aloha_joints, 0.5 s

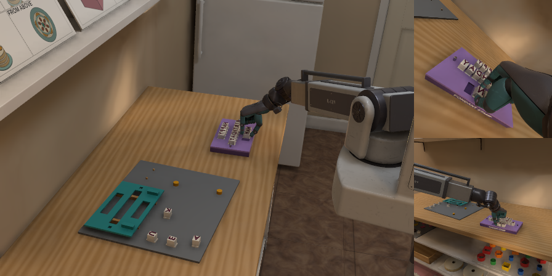R joints 50 73 98 43 -57 -78, 532 -387 844, 9 1 -100, 98 16 9, 5, tips 15 29 122, 16 65 123, 7 33 70, -8 28 65, -17 31 56. Torso joints 699. Base. Camera 37 1384 1753, 31 -83 -46, -93 -37 5
[0.865, 1.280, 0.098, 0.750, -0.991, -1.355, 0.05, 0.015, 0.029, 0.122, 0.016, 0.065, 0.123, 0.007, 0.033, 0.070, -0.008, 0.028, 0.065, -0.017, 0.031, 0.056, 0.699, 0.000, 0.000, 0.000]

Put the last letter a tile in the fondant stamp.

[0.859, 1.317, 0.087, 0.742, -1.038, -1.338, 0.17, 0.015, 0.023, 0.122, 0.015, 0.073, 0.123, 0.007, 0.035, 0.081, -0.008, 0.029, 0.071, -0.018, 0.031, 0.066, 0.699, 0.000, 0.000, 0.000]
